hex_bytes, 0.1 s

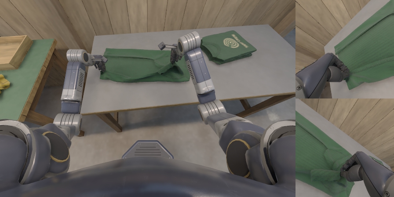R 150 485 517, 0 100 4, 4 -4 100, 0, tips 14 40 125, 21 50 126, 2 49 126, -13 47 122, -28 49 109. L -296 562 518, 0 100 2, -4 2 -100, 0, tips 15 -40 125, 21 -51 126, 4 -48 125, -13 -47 121, -28 -49 110. Base. Head 0 62. Camera 628, 0 88 47, 100 0 0

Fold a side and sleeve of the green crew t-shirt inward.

80388A83A7DD802808FFF80080080080080080080080080080080080080080080080A7CF810800800800FFF800800800800800800800800800800800800800800800800800800800800
